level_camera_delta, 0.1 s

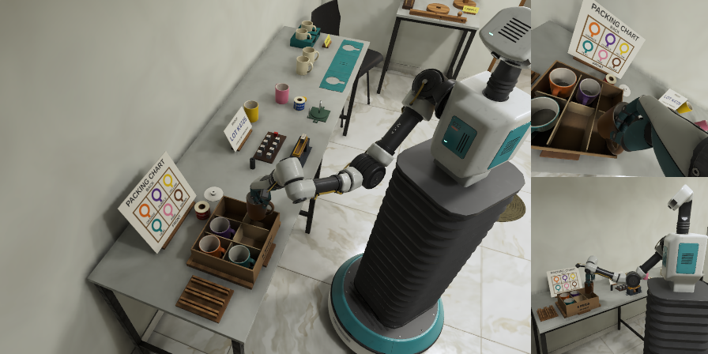R 0 1030 839, 6 100 -7, -79 9 61, 0, tips 17 37 125, 22 52 122, 5 50 118, -10 40 66, -21 39 60. Base. Camera 1227, 1 73 68, 100 -1 0

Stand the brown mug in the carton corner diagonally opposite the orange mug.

R499507500504504501500t499532484i497487493m500487491r500500499l500500500 B500500500
